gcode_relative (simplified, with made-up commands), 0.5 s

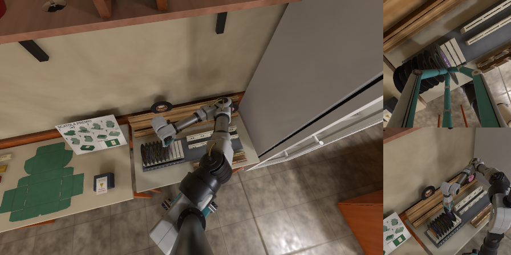R 385 -228 240, -2 -3 -100, -100 9 2, 0, tips 0 -3 198, 6 4 199, -4 3 198. Base. Head -49 64. Camera 15 -56 1269, 29 -32 -90, -75 -66 0

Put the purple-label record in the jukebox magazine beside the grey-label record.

G91 G1 X1.7 Y2.0 Z-8.9 A0.2 B-0.2 C0.3 S24.3
